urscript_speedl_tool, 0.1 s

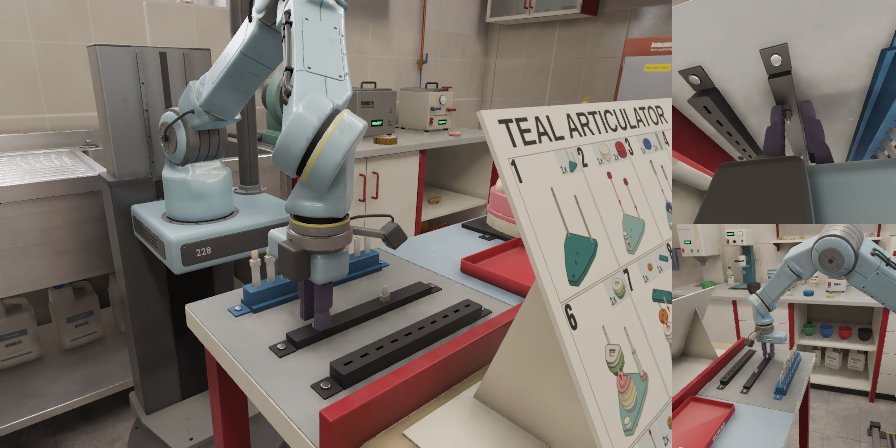R -17 256 440, -1 100 0, -61 0 79, 17. Base. Camera 283, 0 32 95, 100 -1 0

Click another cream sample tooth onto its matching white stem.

speedl(in_tool([0.004, 0.006, 0.007, 0.00, 0.00, 0.00]), a=5)
rq_move(193)
set_base([0.000, 0.000, 0.00])
